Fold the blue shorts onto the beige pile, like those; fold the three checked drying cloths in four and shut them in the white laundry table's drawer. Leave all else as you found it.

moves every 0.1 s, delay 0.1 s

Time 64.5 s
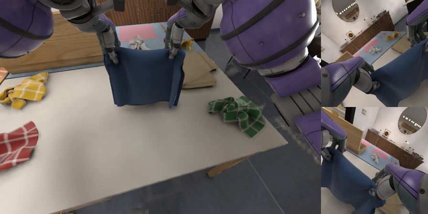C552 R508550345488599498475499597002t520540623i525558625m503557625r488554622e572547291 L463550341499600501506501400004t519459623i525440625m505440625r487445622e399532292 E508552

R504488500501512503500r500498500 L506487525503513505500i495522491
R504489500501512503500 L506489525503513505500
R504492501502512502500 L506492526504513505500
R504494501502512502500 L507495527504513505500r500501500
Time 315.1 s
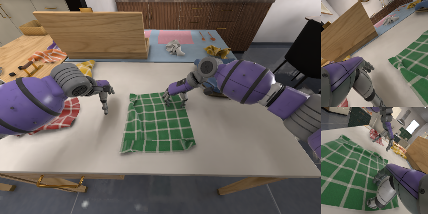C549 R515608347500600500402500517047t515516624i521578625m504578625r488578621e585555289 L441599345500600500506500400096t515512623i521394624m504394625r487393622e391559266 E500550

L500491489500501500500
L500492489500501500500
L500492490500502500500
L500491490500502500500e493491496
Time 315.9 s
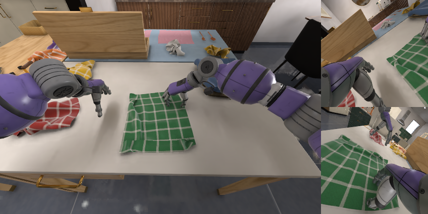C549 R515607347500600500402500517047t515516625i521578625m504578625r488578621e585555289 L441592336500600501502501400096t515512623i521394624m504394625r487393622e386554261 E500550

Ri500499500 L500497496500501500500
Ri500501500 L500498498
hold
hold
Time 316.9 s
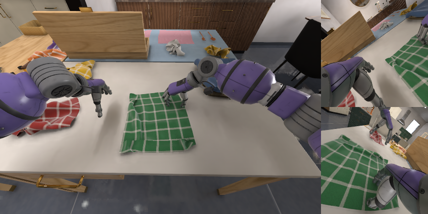C549 R515607347500600500402500517047t515516625i521578625m504578625r488578621e585555289 L443590335500600500500500400096t515512623i521394624m504394625r487393622e386553261 E500550

L519504508
Ri500499500 L521506509
L523507510
L522508510
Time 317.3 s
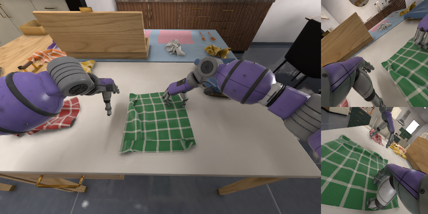C549 R515607347500600500402500517047t515516624i521578625m504578625r488578621e585555289 L451592339500600500500500400096t515512623i521394624m504394625r487393622e391557267 E500550

L521509509
Rt500500501 L521510510
L522511510
L521512509
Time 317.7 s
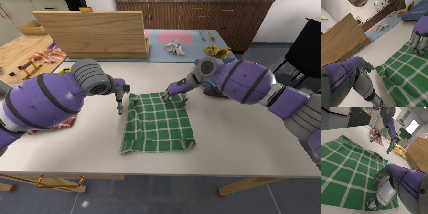C549 R515607347500600500402500517047t515516624i521578625m504578625r488578621e585555289 L460596343500600500500500400096t515512623i521394624m504394625r487393622e399562274 E500550

L519514509
L517515508e514506508
L511517506e509504504
L505517504500500500500
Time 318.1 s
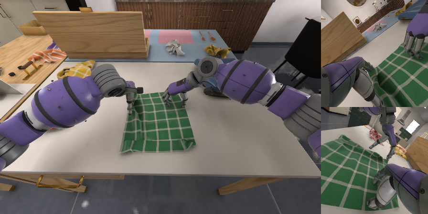C549 R515607347500600500402500517047t515516625i521577625m504578625r488578621e585555289 L468602346500600500500500400096t515512623i521394624m504394625r487393622e406565278 E500550

L501516501
L500510500
L500505501500500500500
hold
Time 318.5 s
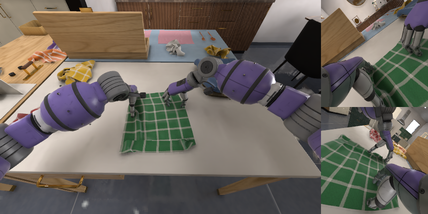C549 R515607347500600500402500517047t515516625i521577625m504578625r488578621e585555289 L468607347500600500500500400096t515512623i521394624m504394625r487393622e407567278 E500550

L500501500
hold
Rt500499500
L498501500
L496501500
L493501500
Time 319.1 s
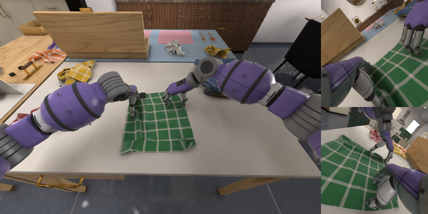C549 R515607347500600500402500517047t515516625i521577625m504578625r488578621e585555289 L468607347500600500500500400096t515512623i521394624m504393625r487393622e407567278 E500550

L491501501499500500500
Rm499500500 L489501501
L488502501
L487502500m499501500
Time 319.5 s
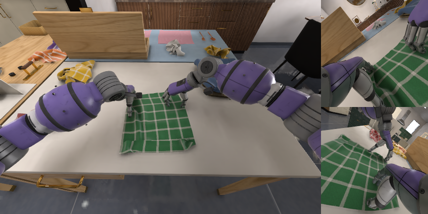C549 R515607347500600500402500517047t515516625i521577625m504578625r488578621e585555289 L465607347500600500500500400096t515512623i521394624m505393625r487393622e405567276 E500550

Rm501500500 L486502500
Rm501499500 L487502500
L486502501m498502501
L486502501
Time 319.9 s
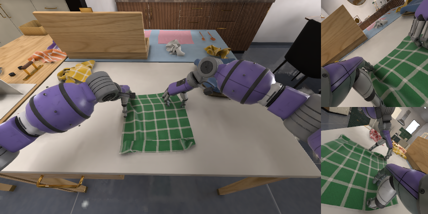C549 R515607347500600500402500517047t515516624i521577625m504579625r488578621e585555289 L460607347500600500500500400096t515512623i522394624m505392625r487393622e401566274 E500550

L486502501
L487502500
L487502500m498501501
L486502501
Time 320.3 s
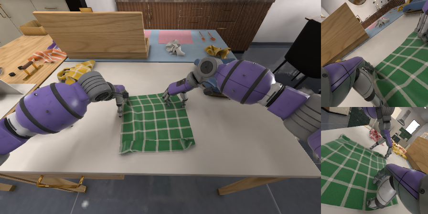C549 R515607347500600500402500517047t515516624i521577625m504578625r488578621e585555289 L454607347500600500500500400096t515512623i521394624m504394625r487393622e398564271 E500550

L486502501
Rt500499499 L486502501m498501500
L487501501m499501500
L487501501m500501500
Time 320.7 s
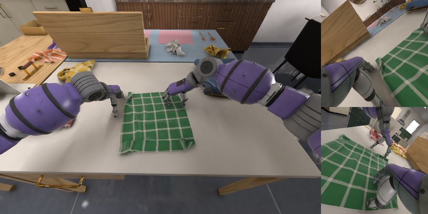C549 R515607347500600500402500517047t515516624i521577625m504578625r488578621e585555289 L449608347500600500500500400096t515512623i521394624m503394626r487393622e396563269 E500550

Rt500499500i500501500 L487501501
L487500500
L488499500e492493495
Rt500500501m500500501 L488497500500500500500m500500499
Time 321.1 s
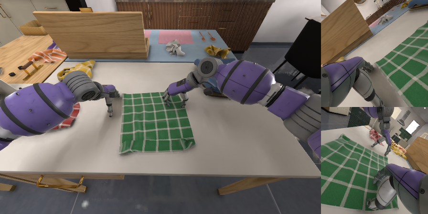C549 R515608347500600500402500517047t515515624i521577625m504577625r488578621e585555289 L444608347500600499500499400096t515512623i521394624m504394626r487393622e393562267 E500550

L489495500
L490493499m500499500
L492492499501500500500
L495490497
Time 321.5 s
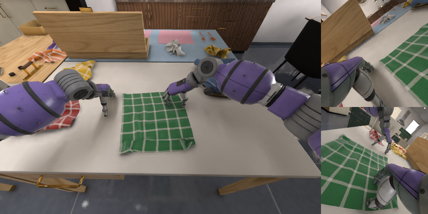C549 R515607347500600500402500517047t515516624i521578625m504577626r488578621e585555289 L439606347500600499500499400096t515512623i521394624m504394625r487393622e390559265 E500550

Rt501500500m500501500 L498489496500501500500
L500489494
L501490493500502500500
L502492491500502500500
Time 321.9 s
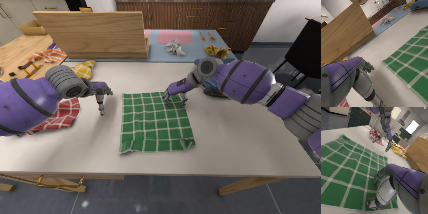C549 R515607347500600500402500517047t515516624i521578625m504577625r488578621e585555289 L438601345500600500499500400096t515512623i521394624m503394626r487393622e388557263 E500550

L502492491500503500500
L502493490499503500500
L502493490499503500500
L504493491500503500500
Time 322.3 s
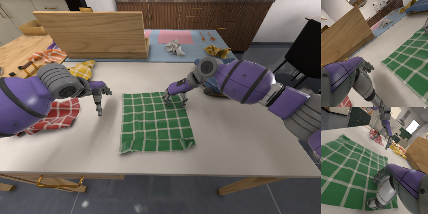C549 R515607347500600500402500517047t515516624i521578625m504578625r488578621e585555289 L438598341500600500495500400096t515512623i521394624m503394626r487393622e386555261 E500550

L504493491500503500500
L504493490500503500500
Rm499501500 L504494490500503500500
L504495490500503500500
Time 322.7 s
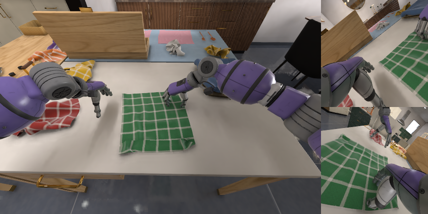C549 R515607347500600500402500517047t515516624i521578625m504578625r488578621e585555289 L440595337500600500490500400096t515512623i521394624m503394626r487393622e384553259 E500550

L504494490499503500500
Rm500501500 L505494490499503500500
L506495491500503499500
L505496492500503500500
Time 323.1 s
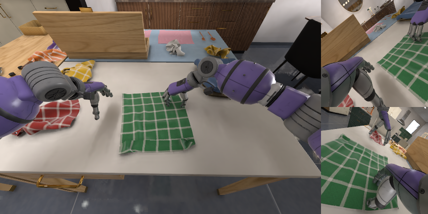C549 R515607347500600500402500517047t515516624i521578625m503578625r488578621e585555289 L442592333499600500487500401096t515512623i521394624m503394626r487393622e383551258 E500550

L504496493500502500500
Rt500499500 L503496494500502500500
L502498496
hold
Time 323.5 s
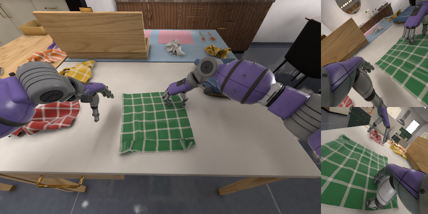C549 R515607347500600500402500517047t515516624i521578625m504578625r488578621e585555289 L444591330500600500483500401096t515512623i521394624m503394626r487393622e382550256 E500550

L501500500
Ri500499500m501500500
hold
Rm501500501
R501501499 L502501500
R501500499 L504501499500499500500t500497501i500502501m501503500r500503500
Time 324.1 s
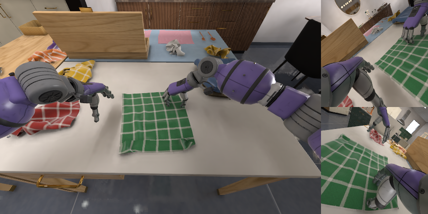C549 R515607347500600500402500517047t515516624i521578625m504578625r488578621e585555289 L444590329500600500483500402096t515512623i521394624m503394626r487393622e382550257 E500550

R502498499 L507502498t501496501i499505501m501501500
R502496499500501500500 L509502497500498500500t500498501m500502500r500502500
R502494500t500501500m499500500 L510503497500498499500t500497501m500502500r500503500
R502493499500502500500 L512504497501497499500t500489503i500503501m500505500r500505500e504505505
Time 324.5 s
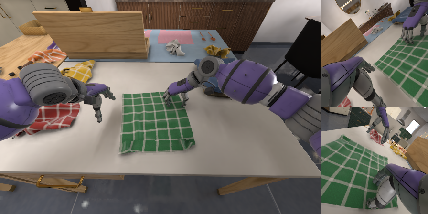C550 R516607347500600500402500518048t515515624i521577625m505578626r488578621e586554288 L446591329500600500484500401096t515509624i521401626m504395626r487396622e383552258 E500550

R502493498500503500500 L513505497501497500500t500496501i501495499m500501500r500501500e505505507
R502493498500504500500m500500499 L513504496500497500500t500497500i501497499m500505500r500504500
R502494498500504500500 L513504496500497499500m500504500r500504500
R502494498500505500500 L512504497500497499500t500499499i500502499r500504500
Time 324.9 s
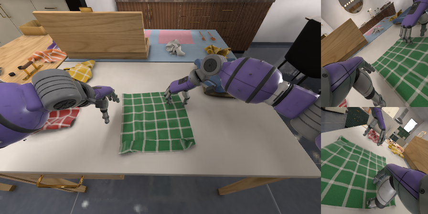C550 R517603346500600500403500523047t515516624i521577625m504578625r488578621e588553287 L452593327501600501489501401087t515503625i521402627m504400625r487400622e386555261 E500550

R502494497500506500500 L513505497501497500500t500497500i500503499m500505500r500504500
R502494497500507500500 L513505497501497500500t500497500i500503498m500505500r500504500
R502495496500508500500 L513505497500497500500t500496500i500494498
R502496494500510500500 L512505497500497499500i500489498m500505500r500504500
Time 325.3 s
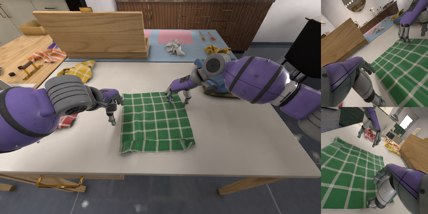C550 R518601345500600500405500530047t515516624i521577625m504578625r488578621e591552286 L457595326501600502493502400080t515501625i521408627m504405625r487405622e389558263 E500550

R502497492500513501500e512495493 L512505498500496499500t500497500m500505500r500504500
R502497490499515501500t500498500i500502500m500502500r500502500 L511504498500496500500t500497500m500505500r500504500
R502496489499517501500 L511504498500497500500t500497500i500499500m500504500r500504500
R501497488499518501500 L510504498500497500500t500497500m500504500r500504500
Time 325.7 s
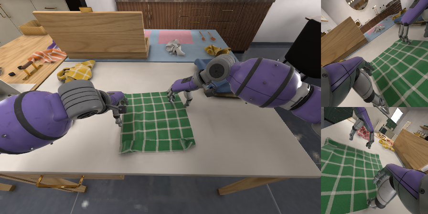C550 R518600342500600500411500546047t515516624i521578625m504578625r488578621e595550283 L462596325502600502498502400079t515497625i521397625m504411625r487410622e393562266 E500550

R501498488500519501500 L508504498500497499500t500497500r500504500
R501498489500519501500t500498500i500502500m500502500r500502500 L507503499500498499500t500497500
R501499488499519501500 L506503499500498500500t500497500
R501499489499518501500t500498500 L506503499500498500500t500497500m500503500r500503500
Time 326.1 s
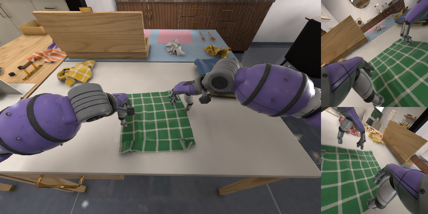C550 R519599337498600500427499568051t515514624i521579625m504580625r488580621e599550279 L465598324503600502502502400073t515494625i521396625m504415625r487414622e396564268 E500550

R500499490500518501500 L506503499500498500500t500497500
R500499490500519501500t500498500i500501500m500501500r500502500 L505504499500498500500t500497500
R500499491500519501500 L505504499500498500500t500497500
R500500492500518500500i500501500r500501500e497504501 L504505499500498500500t500492499i500506501m500503499r500496500
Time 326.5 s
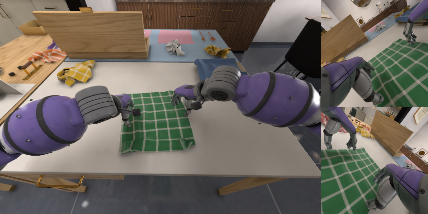C550 R519598333497600500447498585054t515512624i521581625m504582625r487582621e601553277 L468599324503600502505502400069t515491625i521396625m504417626r487417622e399567270 E500550

R499503493500518500500 L504505500500498500500t500500499i500502501m499500500r500501500
R497507494500518500500 L503506500t500501500i500506500r500501500
R496513495500518500500 L503508499500499500500t500503500i500509499m500499500
R496516496500516500500 L502509499500499500500i500511500
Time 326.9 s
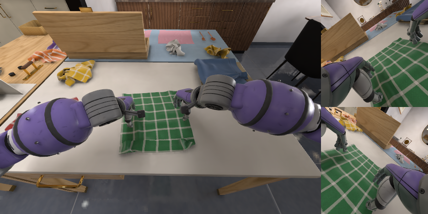C549 R519599330496600501471498596056t515511624i521582625m504582625r487583621e598556278 L469601324503600502507502400064t515488624i521400626m504418625r487416622e400568270 E500550

R497517498500510500500 L501511499i500510500
R499515499 L500512500t500496500i500502500m500501500
R500512499 L500511500t501482498i500507500m500505499
R500508500 L500508500t500501500i500500499m500499500
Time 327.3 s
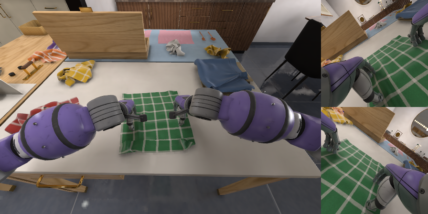C550 R518606329496600502486498599056t515511624i521582625m504582625r487583621e595561278 L470606324503600502508502400058t515488624i521413626m504418625r487417622e401570269 E500550

R500505500 Lt500505500i500504499
L500502500i500503500m500497501
Lt500508500i500503500
Lt500507500
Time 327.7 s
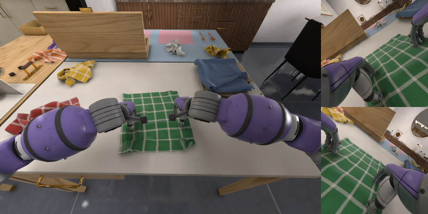C549 R517607329496600501486498599056t515511624i521582625m504582625r487583621e594562278 L470607324503600502508502400053t515485624i521416625m504418625r487417622e401571268 E500550

Lt500507501
Rt501503500i500498500r500496500 Lt500499501i500501500m500501500r500505500
R500503499t501510500i500495500m500498500r500494500 L500502498t500493500i500504500m500501500r500506500
R500503498t501517499i500491500m500496500 Lt501487499i500507500m500503500
R501503497t502519497i500491499m500494499r500496500 L500502498t501482497i500509499m500505499r500503500
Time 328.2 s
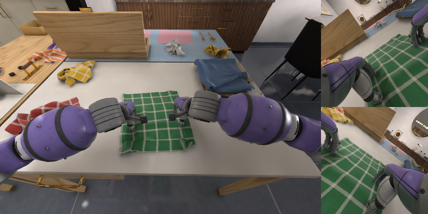C549 R517607329496600501486498599052t515514624i521579625m504582625r487579621e594562278 L470607323503600502508502400051t515485624i521420625m504419625r487422622e401571268 E500550

R501503498t501517497i500491499m500493499r500496500 L500502498t501483497i500509499m500506499r500503500e498498500
R501502498t501511498i500492499m500493500r500494500 L500502497t501487498i500508499m500507499r500505500
R500501497t500507499m500494500r500494500 L500501497t501492499i500507500m500507500r500506500
R500501497t500502501m500495501r500494500 L500501497t500497500i500504500r500506500
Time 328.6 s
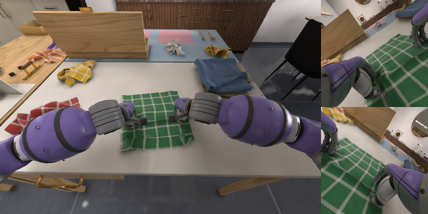C550 R518608328496600502486498599025t516532622i521569624m504575624r488574621e595562277 L470608322503600502508502400026t516468622i521430624m504425624r487425622e401571268 E500550

R501501497i500498500m500496500r500494500 L500501498t500497500i500504500m500505500r500505500
R501501498t499497501r500495500 L500501498t499501501i500502500m500504500r500505500
R501501497m500497500r500496500 L500501497t499502501i500501500r500504500
R500501497t499497501r500497500 L500501497m500502501r500504500
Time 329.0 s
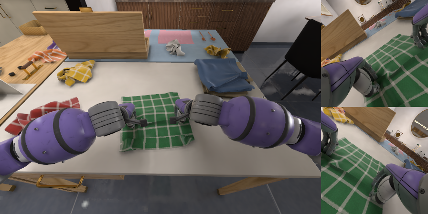C549 R518608327496600502486497599019t516534622i521565624m504570624r488567621e595563276 L470608322503600503508502400016t516464622i521435624m504431624r487432622e400571268 E500550

R500501497t500502500i500498500m500497500 L501501497t500500501i500501500m500502500
R500501498t501507499i500495500m500497500 L501501497t500499500
R501502497t501509498i500493499m500496500r500498500e501497500 Lt501494499i500504500m500503500r500502500
Rt501509497m500496499r500498500 L500501498t501491497i500506499m500504500
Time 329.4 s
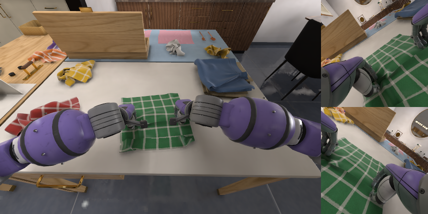C549 R518608326496600502486498599015t516535622i521563624m504567624r488564621e596563276 L470608320503600503508502400015t516465623i521436624m504433624r487436622e400571268 E500550

R501501497t500507498i499495499m500495500r500497500 L500501497t501491497m500504500r500502500
Rt500506498i499496499r500497500 L500501497t500493498i500505499m500504500r500502500
R500501497t500504499 L500501498r500502500
R500501498t500505499i500495499m500497500r500497500 L500501498t500496499m500504499r500502500
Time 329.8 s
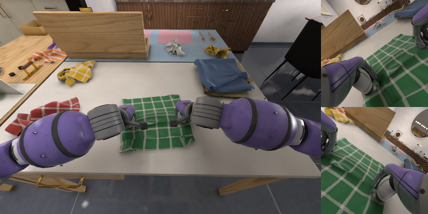C549 R518608325496600502486498599003t516542620i520558624m504562624r488561621e596562276 L470608319503600503508502400004t517457620i521441624m504436624r487438622e400571267 E500550

R501501497 L500501497t500495499i500504499m500504499r500502500
R501501497m500497500r500498500 L500501497m500504499r500502500
Rt500506498i500494498m500497499r500498500 L500501498i500505499r500502500
R500502498i500493498r500498500 L501501498t499495498m500504500r500502500
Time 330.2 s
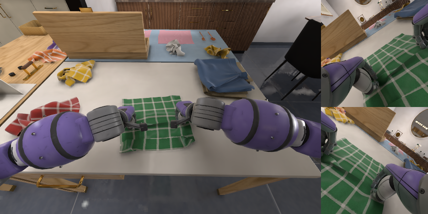C549 R518608324496600502486498599001t516543621i521558624m504560624r488558621e597562276 L470608318503600502508502400001t517456621i521441624m504439624r487440622e400571267 E500550

R500502497t500506498r500498500 L501501497t499494498
R500501497 L501501497501500500500i500506498r500502500
R500501498500500500500m500498500 L500501498m500503499
Rt501507498i499493498 Lt499493497
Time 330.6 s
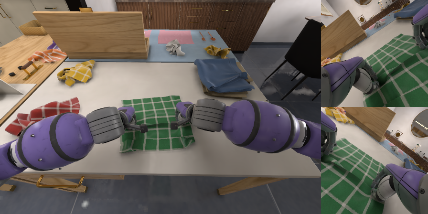C549 R518608323496600502486498599000t516544621i521558624m504558623r488556621e597562275 L471608317503600503508503400000t518456621i521442624m504441624r487442622e400572266 E500550

Rr500499500 Lm500503499r500501500
Ri499492498
Rt501508497i500491497m500498499r500498500 L500500500
R501501500m500498500
Li499507498
hold
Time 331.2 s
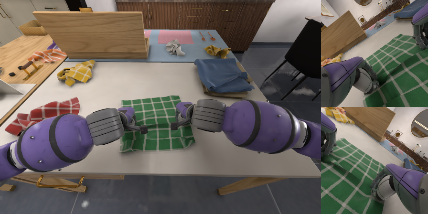C549 R518608323496600502486498599000t516544622i521557625m504556624r488554621e597562275 L470608317503600503508503400000t518456621i521442624m504442624r487444622e400572266 E500550

R500501500i499491497m500498499
hold
Lr500501500
R500498500t501509497 L500497500
R500495500501500500500r500499500 L500494500
R499491500 L500490500
R499487500501500500500m501498500 L500486500501500500500m500502500
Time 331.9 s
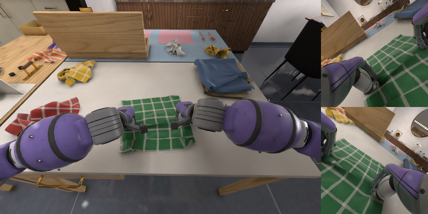C549 R518607322496600502486497599000t515544622i521556625m504555624r488553621e597562275 L470607317503600503509503400000t517456621i521442624m504443624r487445622e400571267 E500550

R499482501502500500500i499491497 L500482501502500500500
R499480502t501509496 L500481501
R500480502501500500500t501510496r500499500 L500480502501500500500t500492497i500507498
R500480502501500500500m500497499 L500481504501500500500e501491509
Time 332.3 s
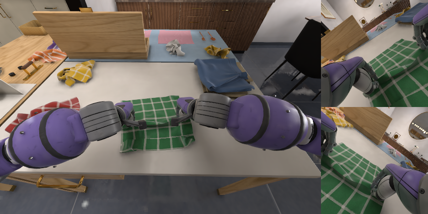C549 R518600323496600504486495599000t515544622i521556625m505555624r488553621e597560277 L470600317503600505508505400000t517456621i521442624m504443624r487445622e400570268 E500550

R500481504502501500500i500491497 L500481506502501500500
R500481505 L501481508i500508497m501502499r500501500
R501482506501501500500i500490497e499489507 L501482509501501500500
R501483507501501500500 L501483510501502500500
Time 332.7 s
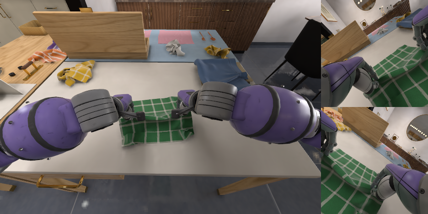C549 R518592324496600506487493599000t515543622i521556625m504555624r488552621e597557279 L471592320503600507508507401000t517456621i521442625m504443624r487445622e400566272 E500550

R501484508501501500500t501511496r500499500 L501483511502502501500t499491497m500502499
R501483508502501500500 L501484511502502500500
R501483508502501500500 L502484511502502500500
R501483507502501501500m500497499 L501483510502502500500m500503499
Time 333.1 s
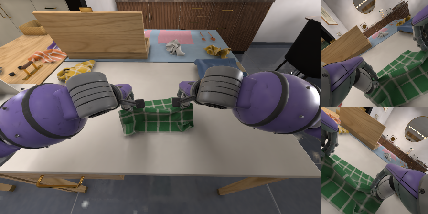C550 R519585327496600508488491599000t516543622i522555625m504555624r488551622e596553281 L471585324503600509505509401000t518456622i522442625m504443624r488446622e402564275 E500550

R501483507502501501500i499490496 L501482510502502500500
R502483507502502500500 L501482509502502500500
R501482507502502500500t501512495 L501482509502502500500
R501482506502501500500 L501482509503502500500e501489507
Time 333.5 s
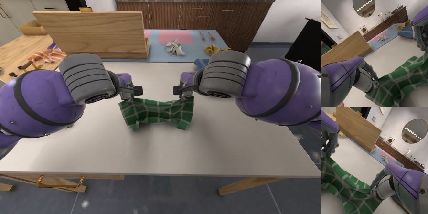C549 R519578330495599511490488599000t516543623i522555625m504554624r488551621e596551283 L471578328503599512502512401000t518455622i522442625m504443624r488446622e403561278 E500550

R501482506503501500500 L501482509503502500500
R501482507503501500500 L501482509503502500500
R501483507503502500500e500491504 L502483509503503500500
R501482507503502500500e498489505 L502483509503503500500
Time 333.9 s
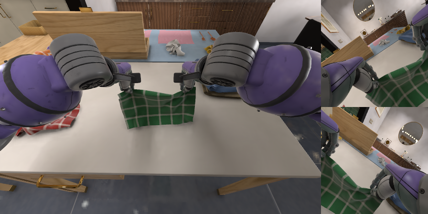C549 R520570334495599515492484598000t516543622i522555625m504554624r488551621e595547285 L472569333504599516499516401000t518455622i522442625m504443624r488446622e403556282 E500550

R501484506503501500500 L501484508503502500500
R501487505503501500500 L500487507503502500500
R501490504 L500490505
R500493503502501500500 L500493504
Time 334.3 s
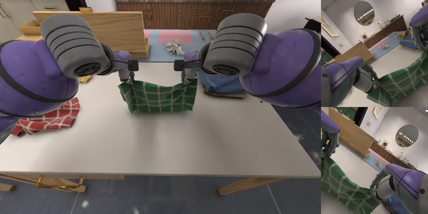C550 R520564336496598519494481598000t516543622i522555625m504554624r488551621e594544286 L473564336504598520496520402000t518455622i522442625m504443624r488446622e404554283 E500550

L500496502501500499500
R500499500
L500501500500500500500
hold
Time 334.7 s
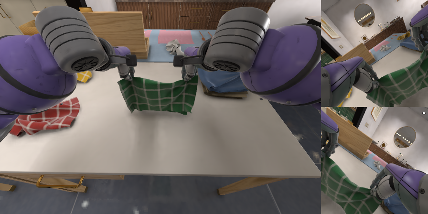C550 R520562337496598521495479598000t516543622i522555625m504554624r488551621e594544286 L473562337505598521495521402000t517455622i522442625m504443624r488446622e404553283 E500550

hold
hold
hold
hold
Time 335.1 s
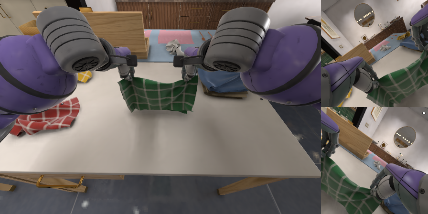C550 R520562337496598521495479598000t516543622i522555625m504554624r488551621e594544286 L473562337505598521495521402000t517455622i522442625m504443624r488446622e404553283 E500550

hold
B499497500
B498493500
B497488500
